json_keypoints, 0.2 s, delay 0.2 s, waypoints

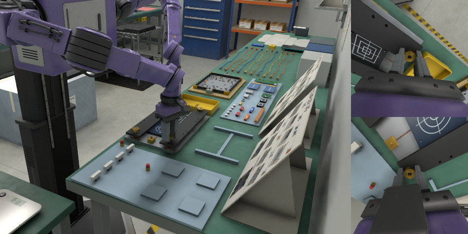R 428 32 60, 1 0 -100, 34 94 0, 27. L 290 322 60, 0 0 -100, -42 91 0, 25. Base. Camera 846 -834 597, -38 82 -44, 90 44 4
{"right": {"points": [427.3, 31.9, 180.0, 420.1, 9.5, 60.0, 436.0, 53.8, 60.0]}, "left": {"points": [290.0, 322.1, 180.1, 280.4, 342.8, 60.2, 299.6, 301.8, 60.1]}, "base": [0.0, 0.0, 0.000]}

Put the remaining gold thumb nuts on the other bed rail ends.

{"right": {"points": [426.8, 31.6, 176.6, 422.2, 16.5, 56.6, 433.5, 46.8, 56.7]}, "left": {"points": [289.9, 322.1, 176.1, 283.0, 337.3, 56.1, 297.0, 307.3, 56.1]}, "base": [-0.1, 0.0, 0.000]}
